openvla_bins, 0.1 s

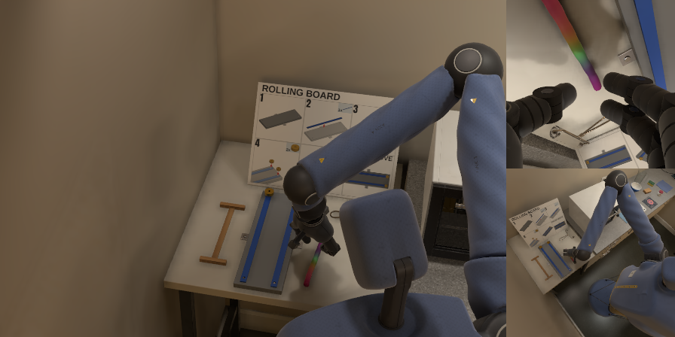R 164 184 2063, 14 39 91, -71 -60 37, 25, tips 0 -26 176, 15 22 178, -15 21 178. Base. Camera 1527, 0 -78 -63

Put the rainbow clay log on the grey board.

128 131 129 129 128 128 45 128 128 128 128 128 128 128 128 128 128 128 128
